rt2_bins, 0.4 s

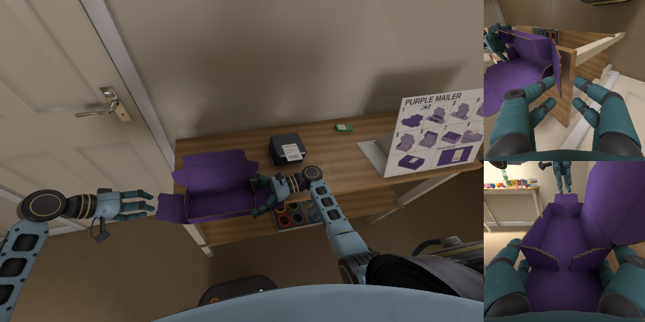R 405 -104 829, 0 97 -25, 100 0 0, 112, tips 19 -68 129, 19 74 126, -19 62 132, -19 -64 131. L 411 231 888, 21 -63 -74, 1 76 -65, 25, tips 18 21 131, 19 -21 131, -19 -21 131, -19 21 131. Base. Head -12 53. Camera 125 -14 1424, 59 -12 -80, -20 -98 0

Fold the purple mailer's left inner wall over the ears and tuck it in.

0 128 128 128 128 128 128 69 128 148 132 128 102 135 128 99 131 128 157 131 129 126 100 107 130 125 197 128 128 128 128 128 128 128 128 128 128 128 128 128 128 128 128 128
